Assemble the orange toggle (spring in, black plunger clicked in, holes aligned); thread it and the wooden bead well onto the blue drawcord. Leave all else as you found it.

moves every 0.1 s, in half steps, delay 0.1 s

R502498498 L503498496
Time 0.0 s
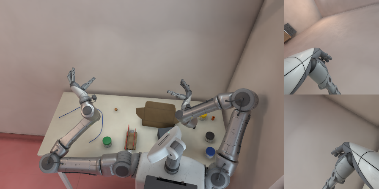C547 R557747503433485573574501567104t509490633i525612635m507613635r489613631e622695430 L422720499520490598592535485104t509510633i525388635m507387635r489387631e386786397

R502496498 L503494496
R503488496e498492502 L502486498e500490500
R501478496e497480504 L500476498e500480500
R501466496e497470504 L501468496e500470498
R500460498e500462502 L503460496e500462500
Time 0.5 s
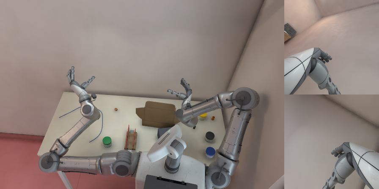C547 R557744503433485573574501567104t509490633i525612635m507613635r489613631e623693430 L422717499520490598592535485104t509510633i525388635m507387635r489387631e386784397

R502450498e500456498 L503450496e499454504
R502446498e503454494 L502444498e499450504
R503450496e500456498 L503448496e500454502
R501452496e500456500 L503452496e500456502
R500454498e498458502 L501454496e500458500
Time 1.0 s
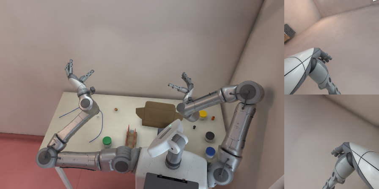C547 R557732503433485573574501567104t509490633i525612635m507613635r489613631e623681429 L422704499520491598592535485104t509510633i525388635m507387635r489387631e386772398

R500458498e497460504 L500456498e500460500
R503458496e497460504 L501456496e500458500
R503458496e499460504 L503456496e500460500
R503454496e500458502 L503454496e500458500
R500454498e498458502 L503452496e500456500
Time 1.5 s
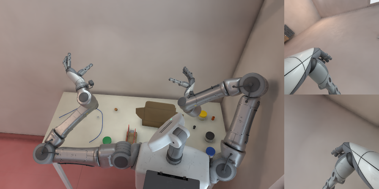C547 R557721503433485573574501567104t509490633i525612635m507613635r489613631e623670429 L422693499520490598592535485104t509510633i525388635m507387635r489387631e386761398

R500456498e498458502 L503454496e500458500
R503460496e497460504 L501460496e500460500
R503458496e499460504 L500458498e500460500
R502454498e499458504 L502454498e500458500
R502452498e498456502 L503450496e500454500
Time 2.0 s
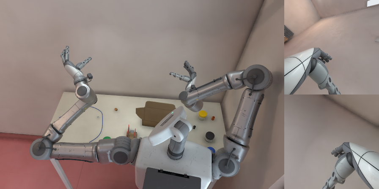C547 R557710503433485573574501567104t509490633i525612635m507613635r489613631e623659429 L422682499520490598592535485104t509510633i525388635m507387635r489387631e386750398

R503454496e497458504 L503454496e500456500
R501454496e498458502 L503454496e500456500
R501456496e498458502 L503454496e500458500
R503456496e497460504 L501456496e500458500
R503456496e497458504 L501456496e500458500
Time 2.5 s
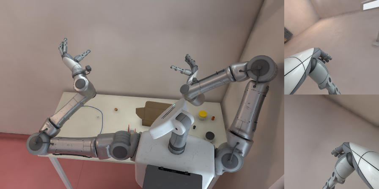C547 R557698503433485573574501567104t509490633i525612635m507613635r489613631e623647428 L422671499520490598592535485104t509510633i525388635m507387635r489387631e386739398

R502460498e497460508 L503458496e500458498
R500468498e494464513 L503466496e501464496
R501478496e494476511 L503478496e501476496
R503488496 L502488498
hold
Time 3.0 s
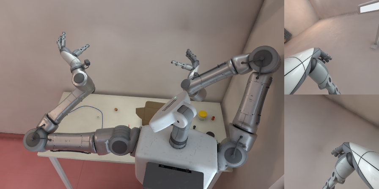C547 R557690503433485573574501567104t509490633i525612635m507613635r489613631e622638430 L422663499520490598592535485104t509510633i525388635m507387635r489387631e386729397

hold
hold
hold
R505504493495504495500
R510510490486508487500
R517516485476510477500
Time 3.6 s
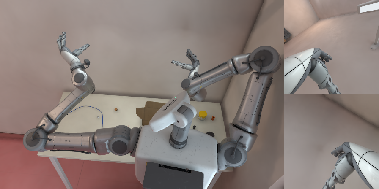C547 R557691503434487574575501567104t509490633i525612635m507613635r489613631e622637429 L422663499520490598592535485104t509510633i525388635m507387635r489387631e386729397

R522522481468514472500e486462455
R524528480465516469500e476460453
R522528481463518469500e473464457 L501498496
R521530483458518470500e477470459
R521530483458518472500
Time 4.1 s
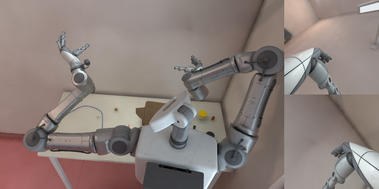C547 R563699500445523581582498557104t509490633i525612635m506613635r489613631e619628419 L422663499520490598592535485104t509510633i525388635m507387635r489387631e386729397

R523532484458518472500
R523532484458518474500e493496495
R523532486455516476500e508508512
R522532488455516478500e504512521
R522534488455516480500
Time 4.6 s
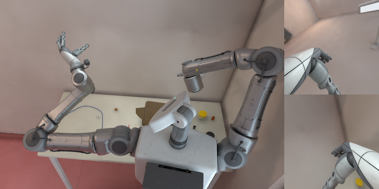C547 R569709496468563571590496543104t509490633i525612635m506613635r489613631e616625415 L421663499520490598592535485104t509510633i525388635m507387635r489387631e386729397

R520534487455516480500
R520532487454516482500
R520530489458514485500
R516524493470512489500
R511516494479508492500
